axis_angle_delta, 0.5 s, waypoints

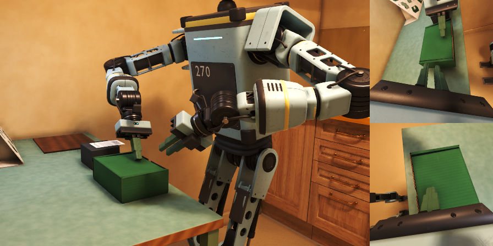R 408 45 888, 12 58 -80, 99 1 15, 0. L 407 232 959, 37 -71 -60, -82 5 -57, 15. Base. Camera 849 1014 1205, -53 -83 -19, -84 54 2

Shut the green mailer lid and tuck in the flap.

right position: 0.0 0.0 -0.6; rotation: -0.90 0.41 -0.13 0.4; gripper: 0.0
left position: 1.1 -0.1 0.2; rotation: 0.36 0.87 0.33 19.8; gripper: 1.1
base: 0.0 0.1 0.0
